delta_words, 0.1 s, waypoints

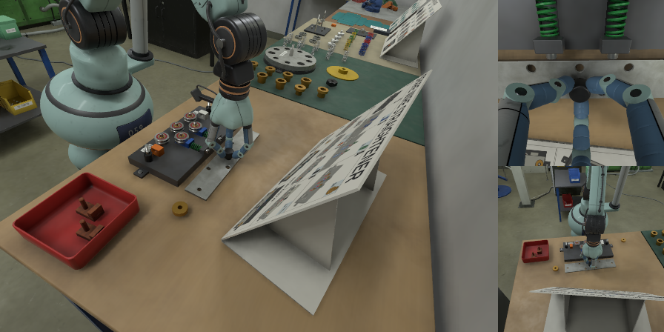R -1 393 466, 0 100 0, 84 0 55, 17, tips 0 -17 146, 13 7 146, -15 9 146. Base. Camera 423, 8 68 73, 99 -12 0

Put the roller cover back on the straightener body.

R left 1 up 17 away 1 tipnear 1 cw 1 close 15t500521489i475486481m527484481 B499500500
